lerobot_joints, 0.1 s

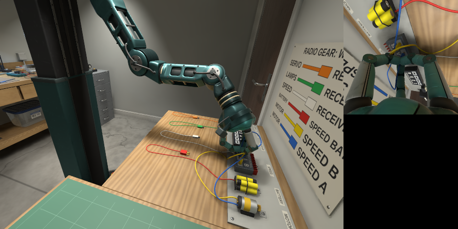R joints 18 30 63 -32 -49 -117, 627 -217 56, 34 -3 -94, -41 89 -17, 0, tips 0 -8 137, 5 3 137, -8 4 137. Torso joints 776. Base. Camera 457 -636 353, -12 90 -42, 99 15 5
{"j1.pos": 18.5, "j2.pos": 29.9, "j3.pos": 63.1, "j4.pos": -31.8, "j5.pos": -49.2, "j6.pos": -116.8, "grip.pos": 0, "thumb_x.pos": 0.0, "thumb_y.pos": -7.8, "thumb_z.pos": 137.2, "index_x.pos": 4.9, "index_y.pos": 2.8, "index_z.pos": 137.0, "middle_x.pos": -7.5, "middle_y.pos": 4.3, "middle_z.pos": 137.5, "t1.pos": 775.8, "forward.pos": 0.0, "left.pos": 0.0, "turn_left.pos": 0.0}

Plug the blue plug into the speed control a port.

{"j1.pos": 18.5, "j2.pos": 30.0, "j3.pos": 62.8, "j4.pos": -31.9, "j5.pos": -49.1, "j6.pos": -116.7, "grip.pos": 0, "thumb_x.pos": 0.0, "thumb_y.pos": 2.7, "thumb_z.pos": 129.5, "index_x.pos": -8.1, "index_y.pos": -4.1, "index_z.pos": 125.0, "middle_x.pos": 7.5, "middle_y.pos": -4.7, "middle_z.pos": 125.5, "t1.pos": 775.8, "forward.pos": 0.0, "left.pos": 0.0, "turn_left.pos": 0.0}
